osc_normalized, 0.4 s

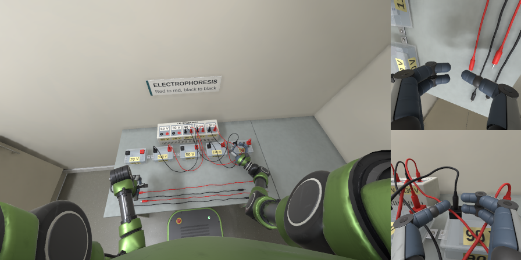R 534 -327 913, 100 9 3, 9 -99 7, 17, tips 0 -18 130, 12 17 130, -12 16 131. L 324 301 891, 32 0 -95, -95 -1 -32, 18, tips 0 18 129, 12 -17 131, -12 -17 131. Base. Camera 102 -7 1776, 55 -5 -84, -9 -100 0

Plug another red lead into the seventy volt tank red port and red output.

[-0.044, -0.021, 0.254, 0.000, 0.000, 0.000, 0.71, 0.000, 0.000, 0.000, 0.000, 0.000, 0.000, 0.000, 0.006, 0.000, 0.000, 0.000, 0.000, 0.000, 0.000, 0.000, 0.72, 0.000, 0.000, 0.000, 0.000, 0.000, 0.000, 0.000, 0.000, 0.000, 0.000, 0.000, 0.000]
